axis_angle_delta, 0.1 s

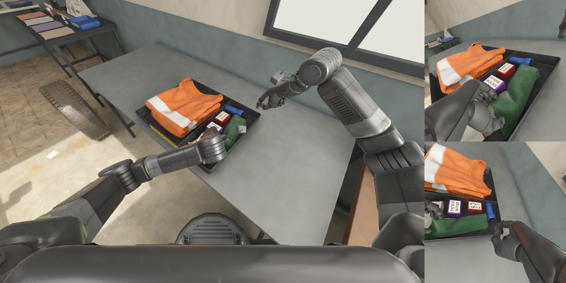R 501 -223 167, -23 3 -97, 94 25 -21, 0, tips 33 78 95, 29 110 121, 5 40 64, -10 38 59, -22 38 55. L 448 -35 48, 19 -32 -93, -91 -41 -5, 35, tips 15 -22 124, 21 -72 125, 4 -72 126, -12 -72 122, -28 -74 110. Base. Head 0 52. Camera 91 -2 562, 58 0 -82, 0 -100 0

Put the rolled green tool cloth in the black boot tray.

right position: 0.0 0.0 0.0; thumb: 0.0 0.0 0.0; index: 0.0 0.0 0.0; middle: 0.0 0.0 0.0; ring: 0.0 0.0 0.0; little: -0.1 -0.1 0.1
left position: -0.1 0.9 1.4; rotation: 0.04 0.04 -1.00 1.5; gripper: 3.6; thumb: 0.0 0.1 0.0; index: 0.0 0.0 0.0; middle: 0.0 0.0 0.0; ring: 0.0 0.0 0.0; little: 0.0 0.0 0.0
base: 0.0 0.0 0.0
